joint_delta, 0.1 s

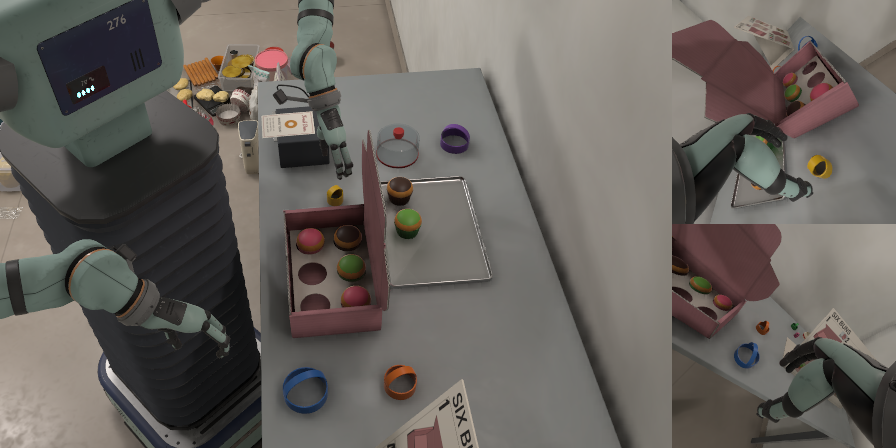R joints 53 64 -68 119 59 -53 56, 435 -148 1011, 6 5 -100, 80 60 7, 55, tips 13 5 105, 18 73 106, 3 73 106. L joints -27 82 -23 136 24 -40 63, 235 328 923, 0 0 -100, -95 30 0, 61, tips 13 -2 105, 17 -76 105, 3 -76 105. Torso joints 377. Base. Camera 969 -377 1880, -48 46 -75, 71 71 -2

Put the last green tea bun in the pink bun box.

R501499500500500499500501t500500500i500500500m500500500 L445616519417461741417501t500500500i500500500m500499500 B500500500
